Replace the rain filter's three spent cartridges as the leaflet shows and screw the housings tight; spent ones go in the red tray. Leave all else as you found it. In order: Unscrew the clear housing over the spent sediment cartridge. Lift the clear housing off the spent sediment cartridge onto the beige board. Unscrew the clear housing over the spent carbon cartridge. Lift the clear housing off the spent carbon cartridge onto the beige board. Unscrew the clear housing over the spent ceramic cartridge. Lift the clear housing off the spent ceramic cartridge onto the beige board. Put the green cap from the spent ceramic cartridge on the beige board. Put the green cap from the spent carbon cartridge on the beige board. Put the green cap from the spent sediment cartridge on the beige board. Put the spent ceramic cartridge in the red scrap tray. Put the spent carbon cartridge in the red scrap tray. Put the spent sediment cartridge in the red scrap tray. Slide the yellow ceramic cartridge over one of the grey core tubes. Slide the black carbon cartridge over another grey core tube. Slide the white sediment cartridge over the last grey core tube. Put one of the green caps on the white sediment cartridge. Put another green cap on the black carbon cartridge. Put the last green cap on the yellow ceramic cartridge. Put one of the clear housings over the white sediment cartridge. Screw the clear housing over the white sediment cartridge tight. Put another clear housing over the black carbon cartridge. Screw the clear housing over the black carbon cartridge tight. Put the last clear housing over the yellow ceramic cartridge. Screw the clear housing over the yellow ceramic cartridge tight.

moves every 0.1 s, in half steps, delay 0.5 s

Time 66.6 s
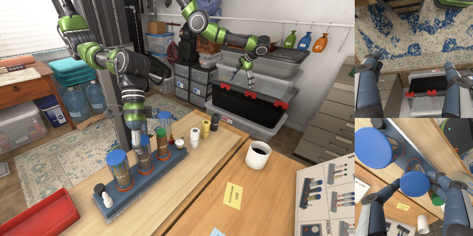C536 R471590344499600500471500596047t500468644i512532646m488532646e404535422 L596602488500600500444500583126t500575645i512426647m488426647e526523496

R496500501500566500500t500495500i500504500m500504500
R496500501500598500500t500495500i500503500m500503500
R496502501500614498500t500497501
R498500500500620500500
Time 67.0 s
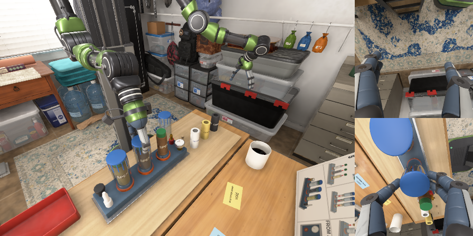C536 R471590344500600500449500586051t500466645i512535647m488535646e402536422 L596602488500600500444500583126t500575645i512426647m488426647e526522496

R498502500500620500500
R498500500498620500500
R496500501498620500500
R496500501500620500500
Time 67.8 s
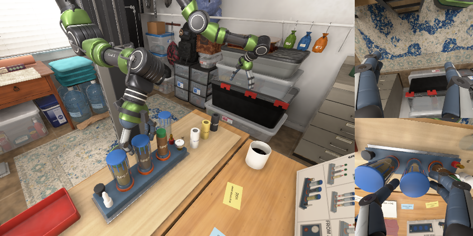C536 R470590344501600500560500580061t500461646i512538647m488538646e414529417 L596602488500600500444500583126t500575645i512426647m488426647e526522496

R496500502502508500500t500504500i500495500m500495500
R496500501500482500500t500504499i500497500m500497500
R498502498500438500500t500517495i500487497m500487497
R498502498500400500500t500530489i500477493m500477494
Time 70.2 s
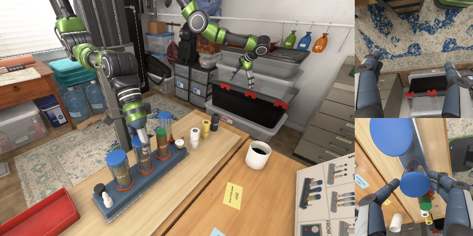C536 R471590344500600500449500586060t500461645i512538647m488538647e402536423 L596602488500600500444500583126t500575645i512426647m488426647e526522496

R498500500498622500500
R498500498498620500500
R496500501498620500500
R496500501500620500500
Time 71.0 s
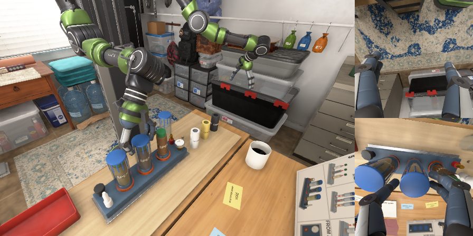C536 R470590344500600500560500580061t500460646i512538647m488538647e414530417 L596602488500600500444500583126t500575645i512426647m488426647e526522496

R496500502502510500500t500505500i500499500m500495500
R496500501500480500500t500508498i500493499m500494499
R498500498500436498500t500520494i500484497m500484497
R498502498500400498500t500530488i500474493m500475493
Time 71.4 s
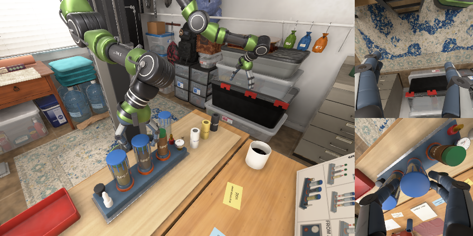C536 R470590344500600499598500522055t500464646i512536647m488536647e424518406 L596602488500600500444500583126t500575645i512426647m488426647e526523496

R498500500500382500500t500527490i500477494m500477494
R498500500498378500500t500526491i500477494m500477494
R498500500498376500500t500523493i500479495m500479495
R498500502498376500500t500522494i500480495m500480495
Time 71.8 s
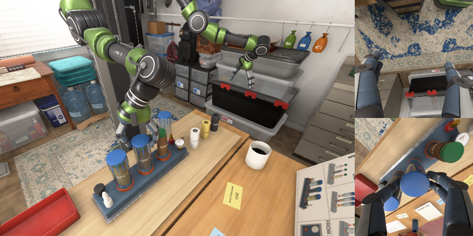C536 R470590344500600500597500526050t500467645i512534647m488534647e424518406 L596602488500600500444500583126t500575645i512426647m488426647e526523496

R498500502498376500500t500521494
R498500502498376498500t500520495i500481496m500481496
R498500502500376498500i500483496m500483496
R498500502498402498500t500511498i500491499m500491499
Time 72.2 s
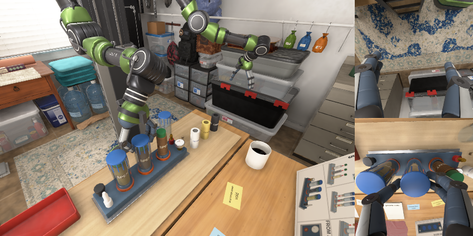C536 R470590344500600501547499588047t500469644i512533647m488533646e414530417 L596602488500600500444500583126t500575645i512426647m488426647e526523496

R498500500498444498500t500501500i500501500m500501500
R498500500500480498500t500499500i500502500m500502500
R498500500502498498500t500498500i500503500m500503500
R496500501502526498500t500497500i500503500m500504500
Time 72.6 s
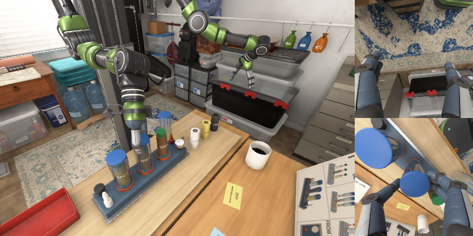C536 R471590344499600500480499598047t500468645i512532647m488533646e406534421 L596602488500600500444500583126t500575645i512426647m488426647e526523496

R496502501502566500500t500495500i500504500m500504500
R496502502500598500500
R498500500500614500500m500501500
R498500498498620500500
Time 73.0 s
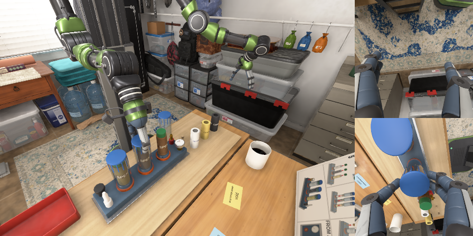C536 R471589344499600499449500586052t500466645i512534647m488535647e402536423 L596602488500600500444500583126t500575645i512426647m488426647e526522496

R498500498498620500500
R496500501498620500500
R496500501500620500500
R496500501500620500500
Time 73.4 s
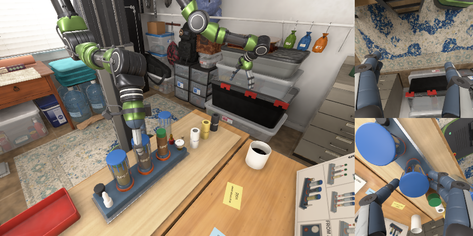C536 R470590344500600501488499599060t500462645i512538647m488538647e405535422 L596602488500600500444500583126t500575645i512426647m488426647e526522496

R496500501500620500500
R496500502500598502500t500505500i500495500m500495500
R496500502500558502500
R496500501500526500500t500505500i500495500m500495500
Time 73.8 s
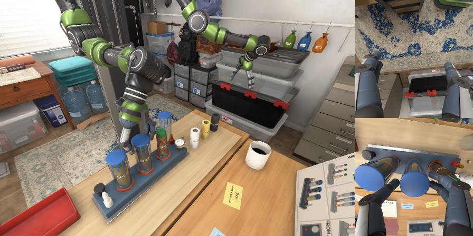C536 R470589344501600500560500580060t500461645i512538647m488538647e414529417 L596602488500600500444500583126t500575645i512426647m488426647e526522496

Rt500501500i500499500m500499500
R496500501500480500500t500510498i500492498m500492498
R496502499500438500500t500524493i500481496m500481496
R498502498500400500500t500535486i500471491m500471492
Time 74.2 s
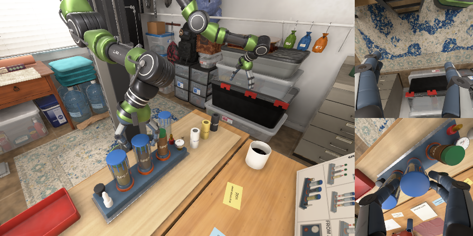C536 R470589344500600499597500524057t500463645i512537647m488536647e423520407 L596602488500600500444500583126t500575645i512426647m488426647e526523496

R498500500500382500500t500531488i500473493m500474493
R498500500500376500500t500530489m500474493
R498500500498376500500t500527491i500476494m500476494
R498500500498376500500t500525492i500478494m500478495
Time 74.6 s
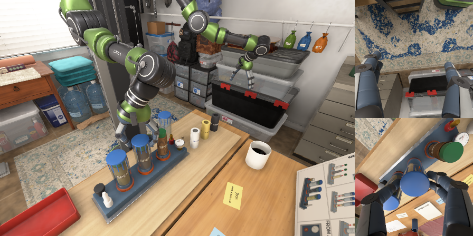C536 R470589344500600500597500526049t500467645i512534647m488534646e424518406 L596602488500600500444500583126t500575645i512426647m488426647e526523496

R498500502498376498500t500524493i500479495m500479495
R498500502500378498500t500523493m500480495
R498502502500378498500t500522493i500480495
R498500502498400498500t500512497i500490498m500490498
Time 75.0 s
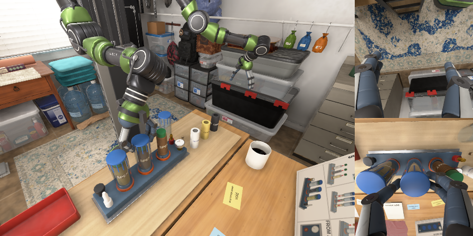C536 R470589344500600501547499588047t500469644i512533646m488533646e414530417 L596602488500600500444500583126t500575645i512426647m488426647e526523496

Rt500501500i500501500m500500501
Rt500499500i500502500m500502500
Rt500498500i500503500m500503500
Rt500497500i500504500m500504500
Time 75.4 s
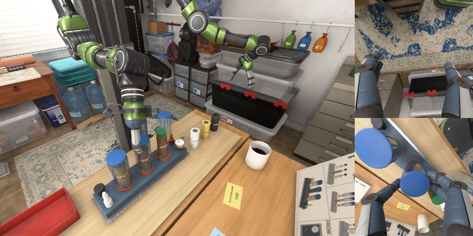C536 R471589344499600501472499596047t500468644i512532646m488533646e404535422 L596602488500600500444500583126t500575645i512426647m488426647e526523496

Rt500496500i500504500m500504500
Rt500496500
Rt500497501
R496502501500522500500
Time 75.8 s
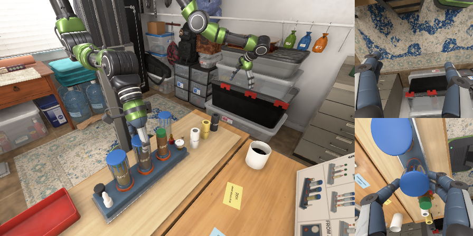C536 R471589344500600499449500586051t500466645i512534647m488534647e402536423 L596602488500600500444500583126t500575645i512426647m488426647e526522496

R496502501500562500500
R496502501500598500500
R498500498500616500500
R498500498500620500500
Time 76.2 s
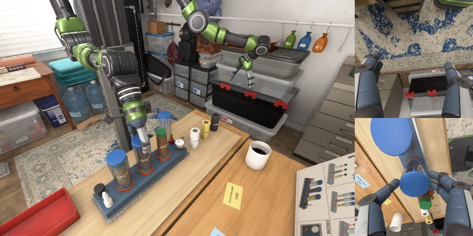C536 R471589344500600500449500586059t500462645i512538647m488538647e402536423 L596602488500600500444500583126t500575645i512426647m488426647e526522496

R498500500498620500500
R496500501498620500500
R496500501498620500500
R496500501500622500500
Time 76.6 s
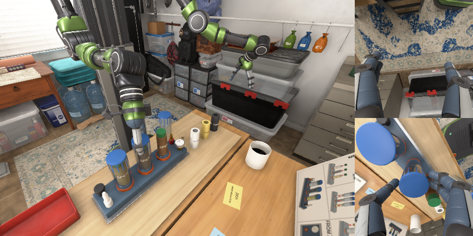C536 R470589344500600501497499600061t500461646i512538647m488538646e407534421 L596602488500600500444500583126t500575645i512426647m488426647e526522496

R496500501500622500500
R496500501500598500500t500505500i500495500m500495500
R496498501500558502500
R496500502502526500500t500505500i500495500m500495500
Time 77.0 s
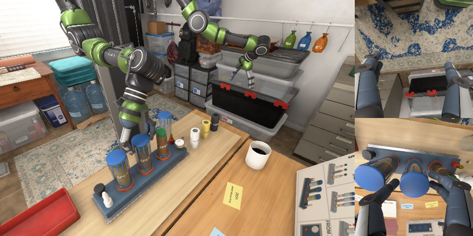C536 R470589344500600500559500581061t500461646i512538647m488538646e414530417 L596602488500600500444500583126t500575645i512426647m488426647e526522496

R496498501502510500500t500505500i500499500m500495500
R496500501500480500500t500508498i500494499m500494499
R498500498500436500500t500521493i500483496m500483496
R498502498500400500500t500532487i500473492m500473492
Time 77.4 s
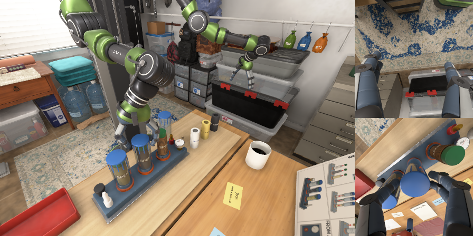C536 R470589344500600499597500525057t500463646i512537647m488537647e423520407 L596602488500600500444500583126t500575645i512426647m488426647e526523496

R498500500500382500500t500530489i500475493m500475493
R498500500498378500500t500528490m500475493
R498500500498376500500t500526491i500476494m500476494
R498500502498376498500t500525492i500477495m500477495
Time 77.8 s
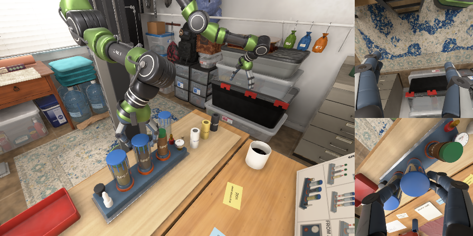C536 R470589344500600500597500526049t500468645i512534647m488534647e424518406 L596602488500600500444500583126t500575645i512426647m488426647e526523496

R498500502498376498500t500524493i500478495m500478495
R498500502500376498500t500523493i500479495m500479495
R498500502500376498500i500481495m500480495
R498500500498402498500t500512497i500490498m500490498
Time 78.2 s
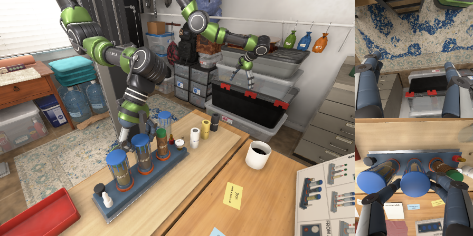C536 R470589344500600501547500588047t500469644i512533646m488533646e414530417 L596602488500600500444500583126t500575645i512426647m488426647e526523496

R498500500498444498500t500501500i500501500m500501500
R498500500500480498500t500499500i500502500m500502500
R498500500502498498500t500498500i500502500m500503500
R496500501500526498500t500497500i500503500m500503500
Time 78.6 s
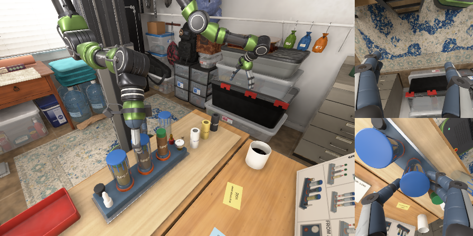C536 R471589344499600501471499596047t500468645i512532646m488532646e404535422 L596602488500600500444500583126t500575645i512426647m488426647e526523496

R496500502500566500500t500495500i500504500m500504500
R496502502500598500500i500503500m500503500
R496502501500614500500
R496502499500620500500
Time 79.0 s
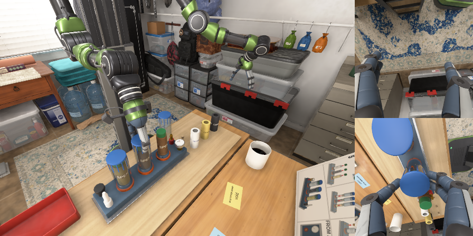C536 R471589344500600500449500586051t500466645i512535646m488535646e402536423 L596602488500600500444500583126t500575645i512426647m488426647e526522496

R498500500500620500500
R498500500498620500500
R498500500498620500500
R496500501500620500500
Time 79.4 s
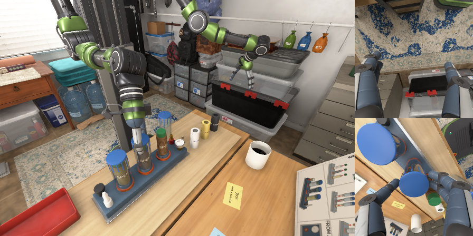C536 R470589344500600500488500599059t500462645i512538646m488538646e405535422 L596602488500600500444500583126t500575645i512426647m488426647e526522496

R496500501500620500500
R494500501500598502500t500505500i500495500m500495500
R496498501500558502500
R496500501502526500500i500495500m500495500
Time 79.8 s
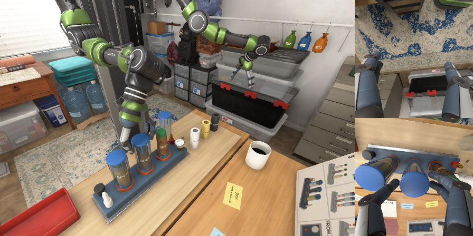C536 R470589344500600500560500580060t500461645i512538646m488539646e414529417 L596602488500600500444500583126t500575645i512426647m488426647e526522496

Rt500504500i500500501m500495500
R496500501500480500500t500506500i500496500
R496500501500438500500t500520495i500484497m500485497
R498502500500400500500t500531488i500473492m500474493
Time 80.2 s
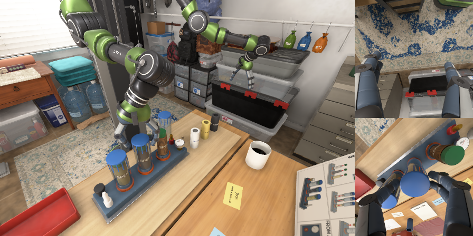C536 R470589344500600499598500522054t500464645i512535646m488536646e424518406 L596602488500600500444500583126t500575645i512426647m488426647e526523496

R498502500500382500500t500532487i500472492m500473492
R498500500498376500500t500530489i500474493m500474493
R498500500498376500500t500526491i500476494m500476494
R498500502498376500500t500524492i500477494m500478494
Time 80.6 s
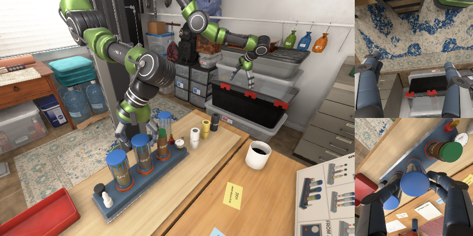C536 R470589344500600500595500532049t500468645i512534647m488534647e423520408 L596602488500600500444500583126t500575645i512426647m488426647e526523496

R498500502498376498500t500523493i500479495m500479495
R498502502500376498500t500522493i500480495m500480495
R498502502500376498500t500522494m500481496
R500498500498400498500
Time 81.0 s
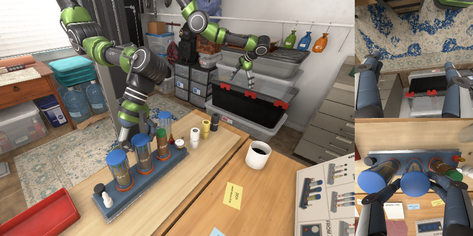C536 R470589344500600501555500583047t500469644i512533646m488533646e416528415 L596602488500600500444500583126t500575645i512426647m488426647e526523496

R500496498498442496500i500481495
R498494500
R498496500
hold
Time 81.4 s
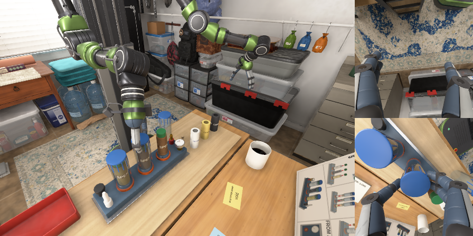C536 R471589344499600501471499596047t500469644i512533647m488533646e404535422 L596602488500600500444500583126t500575645i512426647m488426647e526523496

hold
R496500501500500500500
hold
R496490501
